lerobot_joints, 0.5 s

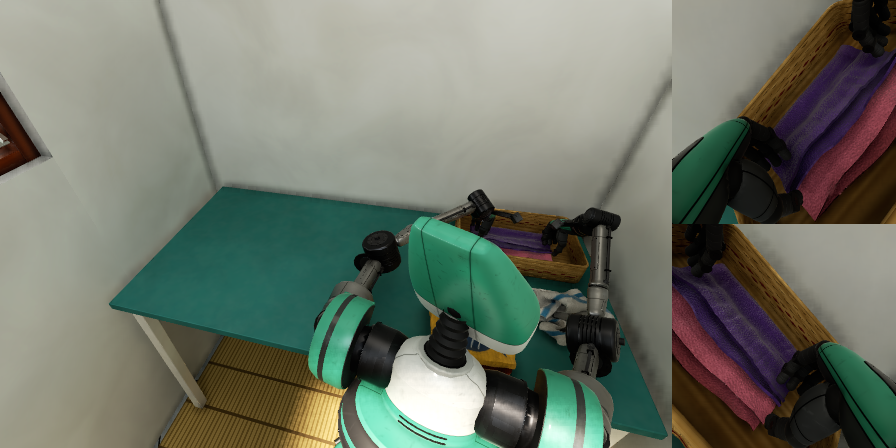R joints 95 16 -24 45 43 -81 -21, 780 -216 871, 0 -1 -100, 88 47 -1, 37, tips 15 21 125, 21 73 125, 4 73 125, -13 73 122, -28 75 109. L joints 108 8 -71 55 54 -74 39, 746 -6 871, 1 0 -100, -99 13 -1, 36, tips 15 -21 124, 21 -73 125, 4 -73 125, -12 -73 122, -28 -75 109. Torso joints 98. Base. Camera -263 0 1651, 68 39 -62, 47 -88 -4
{"right_j1.pos": 95.3, "right_j2.pos": 15.7, "right_j3.pos": -23.6, "right_j4.pos": 44.6, "right_j5.pos": 43.2, "right_j6.pos": -81.4, "right_j7.pos": -21.4, "right_grip.pos": 38, "right_thumb_x.pos": 14.9, "right_thumb_y.pos": 21.3, "right_thumb_z.pos": 124.5, "right_index_x.pos": 21.1, "right_index_y.pos": 72.8, "right_index_z.pos": 125.4, "right_middle_x.pos": 4.0, "right_middle_y.pos": 73.0, "right_middle_z.pos": 125.2, "right_ring_x.pos": -12.5, "right_ring_y.pos": 73.2, "right_ring_z.pos": 121.7, "right_little_x.pos": -27.5, "right_little_y.pos": 75.4, "right_little_z.pos": 109.3, "left_j1.pos": 107.6, "left_j2.pos": 7.8, "left_j3.pos": -71.0, "left_j4.pos": 55.5, "left_j5.pos": 54.5, "left_j6.pos": -74.1, "left_j7.pos": 38.5, "left_grip.pos": 38, "left_thumb_x.pos": 14.6, "left_thumb_y.pos": -21.3, "left_thumb_z.pos": 124.4, "left_index_x.pos": 20.7, "left_index_y.pos": -72.6, "left_index_z.pos": 125.4, "left_middle_x.pos": 3.8, "left_middle_y.pos": -72.9, "left_middle_z.pos": 125.3, "left_ring_x.pos": -12.4, "left_ring_y.pos": -73.4, "left_ring_z.pos": 121.5, "left_little_x.pos": -27.7, "left_little_y.pos": -75.1, "left_little_z.pos": 109.4, "t1.pos": 97.8, "forward.pos": 0.0, "left.pos": 0.0, "turn_left.pos": 0.0}

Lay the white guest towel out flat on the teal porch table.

{"right_j1.pos": 97.7, "right_j2.pos": 16.0, "right_j3.pos": -22.7, "right_j4.pos": 45.4, "right_j5.pos": 43.7, "right_j6.pos": -82.9, "right_j7.pos": -20.9, "right_grip.pos": 41, "right_thumb_x.pos": 14.9, "right_thumb_y.pos": 19.2, "right_thumb_z.pos": 124.5, "right_index_x.pos": 21.1, "right_index_y.pos": 74.5, "right_index_z.pos": 125.4, "right_middle_x.pos": 4.1, "right_middle_y.pos": 73.8, "right_middle_z.pos": 125.2, "right_ring_x.pos": -12.5, "right_ring_y.pos": 73.9, "right_ring_z.pos": 121.6, "right_little_x.pos": -27.5, "right_little_y.pos": 76.1, "right_little_z.pos": 109.2, "left_j1.pos": 110.9, "left_j2.pos": 8.6, "left_j3.pos": -71.4, "left_j4.pos": 56.7, "left_j5.pos": 56.1, "left_j6.pos": -75.0, "left_j7.pos": 39.1, "left_grip.pos": 41, "left_thumb_x.pos": 14.7, "left_thumb_y.pos": -20.2, "left_thumb_z.pos": 124.4, "left_index_x.pos": 20.7, "left_index_y.pos": -73.5, "left_index_z.pos": 125.4, "left_middle_x.pos": 3.8, "left_middle_y.pos": -73.7, "left_middle_z.pos": 125.2, "left_ring_x.pos": -12.4, "left_ring_y.pos": -74.1, "left_ring_z.pos": 121.5, "left_little_x.pos": -27.7, "left_little_y.pos": -76.7, "left_little_z.pos": 109.4, "t1.pos": 97.4, "forward.pos": -0.1, "left.pos": 0.0, "turn_left.pos": 0.0}
